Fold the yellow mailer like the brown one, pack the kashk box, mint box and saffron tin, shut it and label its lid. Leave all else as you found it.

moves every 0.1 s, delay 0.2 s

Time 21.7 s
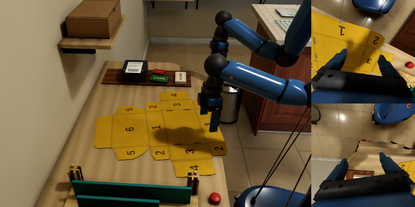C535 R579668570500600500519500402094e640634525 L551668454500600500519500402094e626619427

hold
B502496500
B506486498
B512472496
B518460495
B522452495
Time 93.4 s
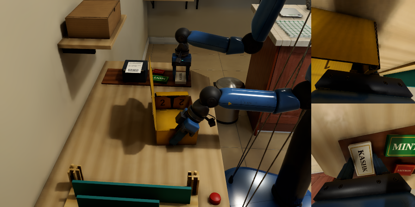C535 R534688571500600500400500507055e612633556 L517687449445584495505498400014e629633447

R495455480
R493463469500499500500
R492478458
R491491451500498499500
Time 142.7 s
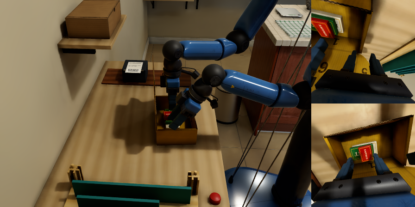C535 R519667485503600497499497400059e586619526 L516664448444583497505500400041e627633447

R501494524493515491500 L500500501
R501494524493515491500
R502494524492514492500
R502494524492514492500
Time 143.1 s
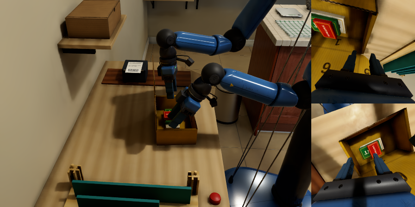C535 R519664496514598484476487404059e585620533 L516664450444583497505500400041e627633447

R501494524492514493500
R501494524491514495500
R501494524490514497500
R501494524490514497500
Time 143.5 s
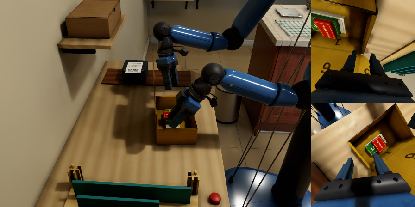C535 R520661507519593468454479414059e585622541 L516664450444583497505500400041e627633447

R500494524491514496500
R498494523491513496500
R493495522491513493500
R489496520492513490500
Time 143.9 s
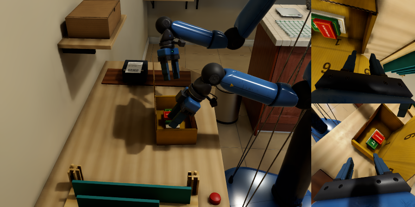C535 R520658518515586451435471430059e589625550 L516664450444583497505500400041e627633447

R487497513494510490500
R487499506496508492500
R487500504497507492500
R488500503497507492500
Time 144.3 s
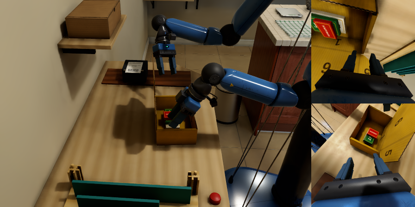C535 R515657525516577439420473445059e585623555 L516664450444583497505500400041e627633447

R487500502497507493500
R487500501497507494500
R487500500497507494500
R485501500496508493500
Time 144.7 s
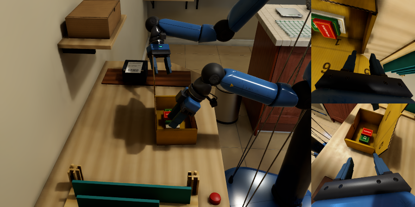C535 R509657526518572433412481456059e579619557 L516664450444583497505500400041e627633447

R480501500494511493500
R475502501493513492500
R472502501493514492500
R472501501493515493500
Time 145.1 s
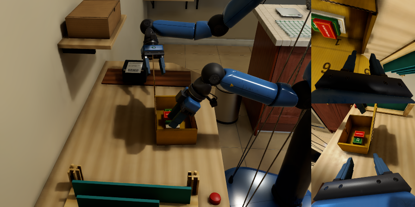C535 R501658526515565425405488470059e572613560 L516664450444583497505500400041e627633447

R474501501493514494500
R477501501494512496500
R487501501496507498500
R496501500499502499500
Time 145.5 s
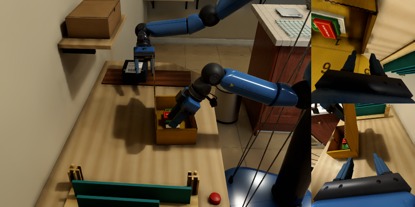C535 R489658526505555416400497492059e562603563 L516664450444583497505500400041e627633447

R500500500
hold
hold
L501517500500500500492
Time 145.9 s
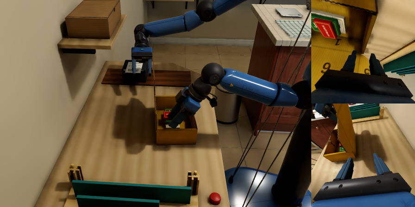C535 R487659527503553415400499496059e559598564 L516664450444583497505500400041e627633447

L501535499
L502539499500500500492
L502535499
L502528500
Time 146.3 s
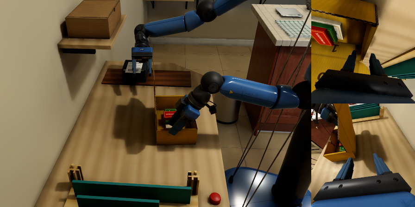C535 R487659527503553415400498496059e559599564 L516674450444583497505500400041e628633447

R501499496 L501520500500500500492
R503500481500500499500 L501515500
R506500467500500498500 L501512500500500500492
R515500474 L501507499500500500492
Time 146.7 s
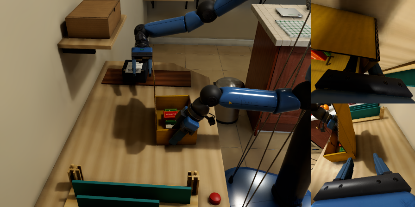C535 R487658525503553415400499496059e559599564 L517686450444583497505500400032e629633447

R525500490 L501506499
R529500497 L501506499500500500492
R528500494
R526500489 L500505499500500501494
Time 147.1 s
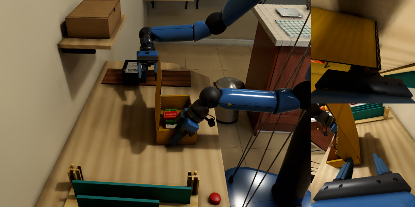C535 R495658517503553415400500496059e569611559 L517687450445583497505500400014e629633447

R520497483
R513494480 L500505498500499501494
R506489477 L500506498499498501500
R500484473500499499492
